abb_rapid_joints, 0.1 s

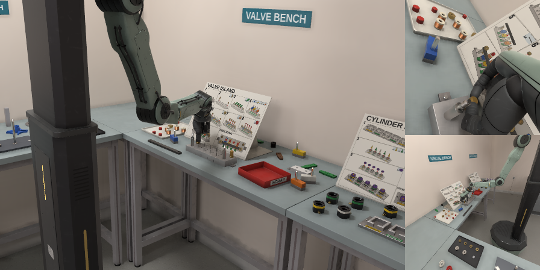R joints -23 18 73 20 -54 -32, 618 307 41, 5 4 -100, 66 75 6, 2, tips 22 40 128, 24 68 130, 8 54 76, -13 52 68. Torso joints 759. Base. Camera -507 -1139 666, 59 74 -31, 79 -61 3
MoveAbsJ [-22.7,17.6,72.7,19.7,-54.2,-32.1], vmax, fine, tool0;
g_MoveTo 1.9;
Set_thumb [22.1,39.8,127.5];
Set_index [24.5,68.0,130.1];
Set_middle [8.2,53.6,76.2];
Set_ring [-13.4,51.8,67.7];
Set_torso [759.0];
Set_base [0.0,0.0,0.0];

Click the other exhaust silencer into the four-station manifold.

MoveAbsJ [-22.7,17.8,70.7,20.0,-52.9,-32.7], vmax, fine, tool0;
g_MoveTo 0.0;
Set_thumb [23.2,52.7,122.8];
Set_index [27.5,55.0,123.1];
Set_middle [8.2,53.7,76.1];
Set_ring [-13.4,51.9,67.7];
